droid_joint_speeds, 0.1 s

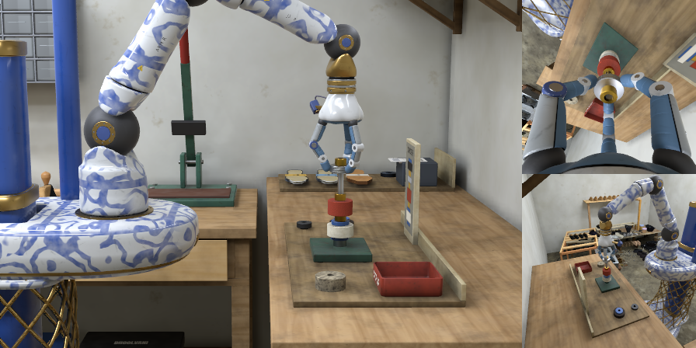R joints 9 24 14 95 -6 62 5, 529 19 204, 0 0 -100, 100 4 0, 40, tips 0 -28 146, 24 13 146, -26 14 146. Torso joints 540. Base. Camera 338 -1628 457, 2 99 -16, 100 -2 0

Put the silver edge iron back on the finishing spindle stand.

[-0.01, 0.13, -0.03, 0.14, -0.04, -0.27, 0.02, 0.82, 0.000, 0.011, 0.003, 0.000, 0.000, 0.000, 0.000, 0.000, 0.000, 0.000, 0.000, 0.000, 0.00]
